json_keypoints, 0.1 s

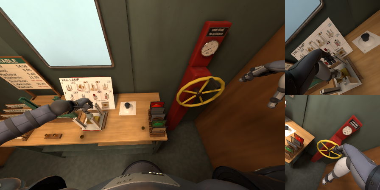R 329 -400 533, 0 0 -100, 100 0 0, 96, tips 15 -12 123, 21 106 124, 4 106 125, -13 107 122, -28 104 102. L 488 343 206, 1 0 -100, -100 2 -1, 26, tips 15 -27 124, 24 -67 125, 6 -68 125, -10 -40 66, -21 -39 60. Base. Camera 126 -3 768, 65 -3 -76, -5 -100 0
{"right": {"points": [329.4, -399.8, 652.6, 271.4, -399.8, 532.5, 387.4, -399.8, 532.6], "thumb": [15.0, -12.1, 123.0], "index": [21.1, 105.7, 124.2], "middle": [4.0, 106.3, 125.3], "ring": [-12.5, 106.6, 121.7], "little": [-28.1, 104.4, 102.2]}, "left": {"points": [486.4, 343.2, 326.0, 465.2, 343.4, 205.7, 510.8, 342.5, 206.4], "thumb": [15.1, -26.9, 124.3], "index": [23.8, -67.1, 125.3], "middle": [6.0, -67.8, 125.1], "ring": [-9.8, -40.3, 66.0], "little": [-21.4, -38.9, 59.8]}, "base": [0.0, 0.0, 0.000]}

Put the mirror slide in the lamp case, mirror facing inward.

{"right": {"points": [330.3, -400.2, 652.2, 272.2, -400.2, 532.2, 388.2, -400.2, 532.2], "thumb": [14.9, -12.0, 123.1], "index": [21.1, 105.6, 124.3]}, "left": {"points": [481.5, 290.3, 331.9, 462.1, 290.4, 211.5, 505.5, 289.7, 212.4], "thumb": [15.1, -27.8, 124.5], "index": [23.8, -66.1, 125.3], "middle": [6.0, -66.8, 125.1], "ring": [-9.8, -40.4, 66.6], "little": [-21.2, -39.0, 60.4]}}
